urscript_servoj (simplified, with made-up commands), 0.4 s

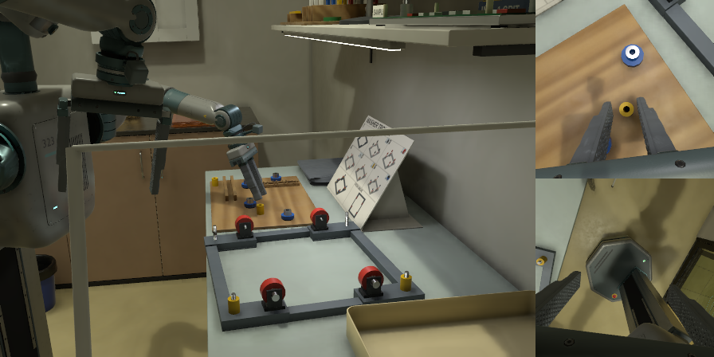R joints 158 42 -132 130 -35 80 -60, 334 -224 356, -21 0 -98, -85 -50 18, 128. L joints 82 102 -94 123 -101 58 16, 428 562 76, 37 -5 -93, -14 -99 0, 36. Torso joints 662. Base. Camera 710 -953 594, -16 94 -29, 99 16 -3
right: servoj([2.7634, 0.7337, -2.2954, 2.2702, -0.6138, 1.3898, -1.0414])
right: rq_move(0)
left: servoj([1.4389, 1.7826, -1.6451, 2.1500, -1.7634, 1.0170, 0.2734])
left: rq_move(183)
set_torso([0.662])
set_base([0.000, 0.000, 0.0000])

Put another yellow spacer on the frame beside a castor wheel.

left: servoj([1.3887, 1.7604, -1.7090, 2.1318, -1.8316, 0.9186, 0.3049])
set_base([0.000, 0.000, 0.0001])
